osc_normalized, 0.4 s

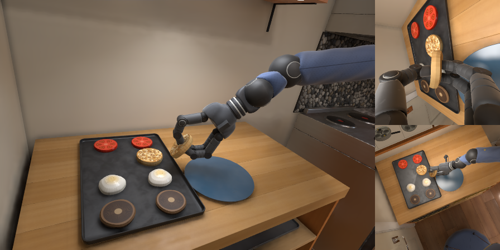R 758 -242 960, 46 53 -71, -46 -54 -71, 8, tips 0 -19 159, 15 12 160, -15 11 160. Base. Camera 403 183 1282, 58 -71 -41, -72 -67 14

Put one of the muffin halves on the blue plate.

[-0.321, -0.432, -0.028, 0.009, 0.008, -0.178, 0.92, 0.000, 0.000, 0.000, 0.000, 0.000, 0.000, 0.000, 0.000, 0.000, 0.000, 0.000, 0.000]
